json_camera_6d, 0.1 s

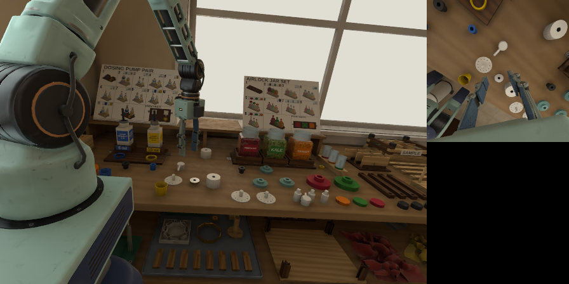R -93 23 781, -7 94 34, 59 -24 77, 54. Base. Camera 1289, 8 -93 -35
{"arm": {"position": [-0.093, 0.023, 0.781], "rotation": [-0.805, -0.258, 0.533, 0.588, -0.235, 0.774], "gripper": 0.054}, "base": [0.000, 0.000, 0.000]}

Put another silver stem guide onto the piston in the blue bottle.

{"arm": {"position": [-0.072, 0.058, 0.765], "rotation": [-0.875, -0.225, 0.428, 0.478, -0.268, 0.837], "gripper": 0.054}, "base": [0.000, 0.000, 0.000]}
